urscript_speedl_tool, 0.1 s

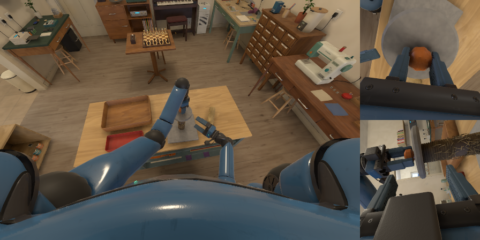R 116 707 397, -77 0 64, 0 100 0, 94. L 12 674 482, 0 100 0, -41 0 91, 38. Base. Camera 961, 0 86 51, 100 0 0

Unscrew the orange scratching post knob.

speedl(in_tool([0.000, 0.000, 0.000, 0.00, 0.00, 0.00]), a=5) # right
rq_move(0) # right
speedl(in_tool([0.000, 0.000, 0.000, 0.00, 0.00, -1.96]), a=5) # left
rq_move(255) # left
set_base([0.000, 0.000, 0.00])
